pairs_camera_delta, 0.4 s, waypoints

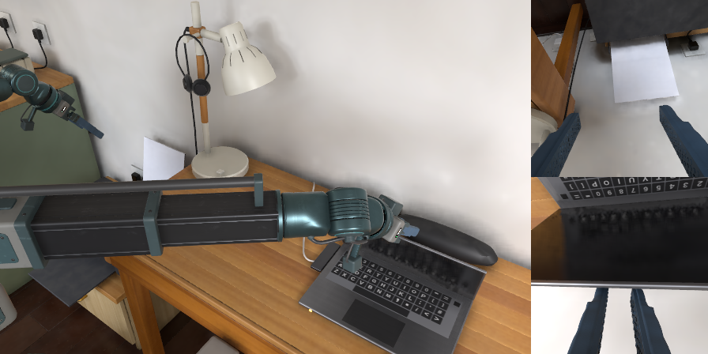R 265 94 839, 61 17 77, -65 -44 61, 22. L -497 -135 1249, 37 40 84, -78 -36 51, 80. Camera 773, -1 -81 -59

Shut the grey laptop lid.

R: position x=-6 y=+10 z=-1 rotation rx=-1.6 ry=-1.1 rz=+1.5 | L: position x=+0 y=+0 z=+0 rotation rx=-0.6 ry=+0.3 rz=+0.3
